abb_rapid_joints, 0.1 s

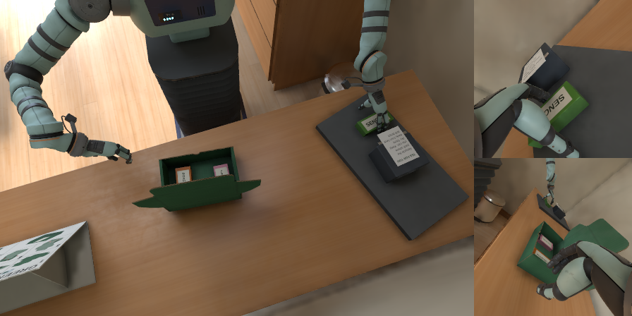R joints 26 63 -10 108 123 -84 -22, 450 -264 152, 9 14 -99, 28 95 16, 29, tips 13 18 105, 18 60 105, 3 60 105. L joints 19 97 -49 101 41 -29 86, 438 542 42, 9 3 -100, -94 -33 -9, 81, tips 12 11 103, 18 -90 104, 3 -89 105. Torso joints 248. Base. Camera 825 32 983, -34 4 -94, 20 98 -3
T_ROB_R: MoveAbsJ [26.1,63.1,-10.0,107.7,123.5,-83.8,-22.3], vmax, fine, tool0;
T_ROB_R: g_MoveTo 29.2;
T_ROB_R: Set_thumb [12.6,18.4,104.9];
T_ROB_R: Set_index [17.7,60.2,105.0];
T_ROB_R: Set_middle [3.0,60.1,105.5];
T_ROB_L: MoveAbsJ [19.3,97.3,-48.8,101.2,41.2,-29.1,86.2], vmax, fine, tool0;
T_ROB_L: g_MoveTo 80.6;
T_ROB_L: Set_thumb [12.5,10.8,103.1];
T_ROB_L: Set_index [17.7,-89.9,103.9];
T_ROB_L: Set_middle [3.2,-89.1,104.9];
Set_torso [248.2];
Set_base [0.0,0.0,0.0];

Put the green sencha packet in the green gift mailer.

T_ROB_R: g_MoveTo 29.3;
T_ROB_R: Set_thumb [12.7,18.4,105.0];
T_ROB_R: Set_index [17.7,59.5,105.0];
T_ROB_R: Set_middle [3.0,60.3,105.5];
T_ROB_L: MoveAbsJ [19.5,99.3,-50.2,103.2,44.9,-29.1,84.5], vmax, fine, tool0;
T_ROB_L: Set_thumb [12.6,10.9,103.4];
T_ROB_L: Set_index [17.7,-90.4,103.4];
T_ROB_L: Set_middle [3.2,-89.0,104.8];
Set_base [0.1,-0.1,0.0];
